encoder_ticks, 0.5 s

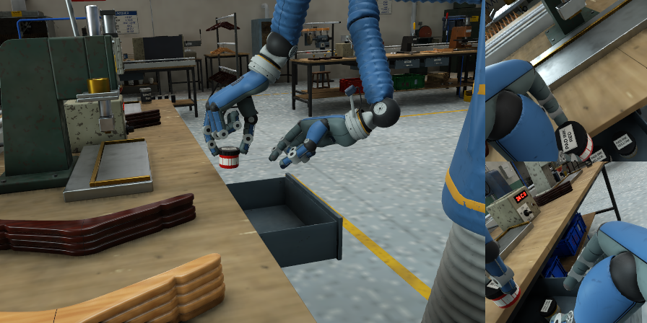R joints 102 1 29 121 10 84 41, 627 1 212, 54 64 -55, 76 -65 -1, 27, tips 26 40 198, 27 115 200, 10 70 119, -18 64 107. L joints 126 -13 21 94 -80 -44 131, 735 109 263, 3 1 -100, -74 -67 -3, 32, tips 25 -37 198, 27 -118 200, 11 -72 101, -19 -69 90. Torso joints 246. Camera 86 1095 563, 50 -82 -28, -86 -51 -5
3205,2058,2380,3426,2166,3003,2509,27,26,40,198,27,115,200,10,70,119,-18,64,107,3485,1897,2284,3118,1137,1553,3542,32,25,-37,198,27,-118,200,11,-72,101,-19,-69,90,246

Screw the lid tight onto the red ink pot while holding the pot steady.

3112,2092,2215,3528,1889,3160,2582,17,26,47,198,28,108,200,10,70,120,-18,65,107,3410,1911,2354,3202,995,1476,3725,17,27,-54,195,29,-100,197,11,-72,102,-19,-69,91,246
